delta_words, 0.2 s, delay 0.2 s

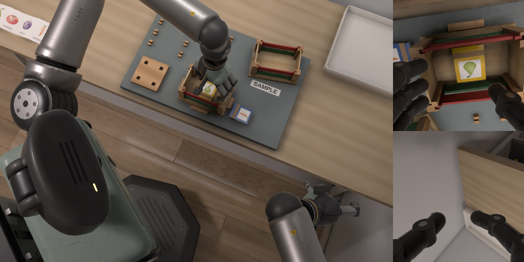R 364 999 112, 76 62 20, -64 68 35, 27, tips 0 -23 145, 23 102 129, 0 21 146, -23 102 129. L 45 1101 475, 0 100 -1, -81 1 58, 64, tips 0 42 145, 23 -40 147, 0 -40 147, -23 -40 147. Base. Camera 1235, 0 96 29, 100 0 0

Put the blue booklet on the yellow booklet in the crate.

R right 0 open 1t500500500i500500500m500500500r500500500 L right 39 up 3 near 26 cw 33 open 1t500501500i500500500m500500500r500500500 B500500500
